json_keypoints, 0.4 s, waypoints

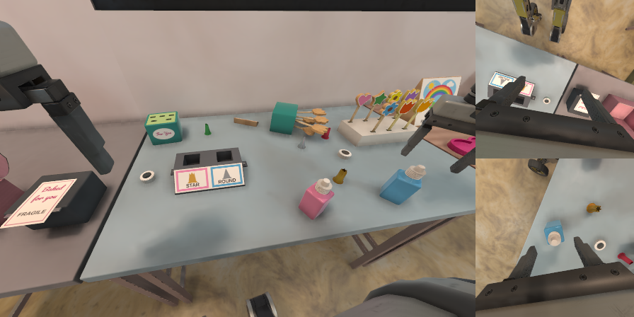R 254 -505 145, 0 0 -100, 84 55 0, 73. L 290 150 255, 0 0 -100, 0 100 0, 110. Base. Head -16 42. Camera 120 -23 378, 71 -20 -67, -27 -96 0
{"right": {"points": [253.3, -504.9, 265.2, 214.7, -530.2, 145.0, 292.4, -479.1, 145.3]}, "left": {"points": [289.6, 149.7, 374.6, 289.4, 214.6, 254.6, 289.6, 84.6, 254.7]}, "base": [0.0, 0.0, 0.000], "head": [-0.278, 0.735]}

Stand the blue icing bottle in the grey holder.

{"right": {"points": [253.5, -504.8, 181.3, 214.1, -529.8, 61.3, 293.0, -480.5, 61.2]}, "left": {"points": [289.5, 149.7, 374.8, 289.4, 214.6, 254.7, 289.6, 84.6, 254.8]}, "base": [-0.2, 0.0, 0.000]}
